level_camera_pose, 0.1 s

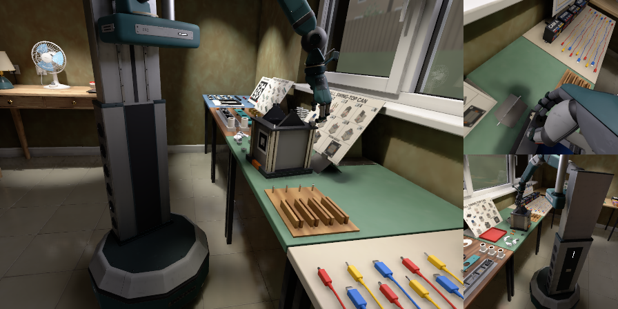R 307 161 852, 10 82 57, 21 54 -82, 36, tips 15 23 125, 24 74 126, 7 74 127. Base. Camera 1095, 2 36 93, 100 -5 0
R577540463510582557521554418036t500500500i500500500m500500500 B500500500

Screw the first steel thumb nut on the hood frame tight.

R576541463497588547557540428035i499497499m500500499
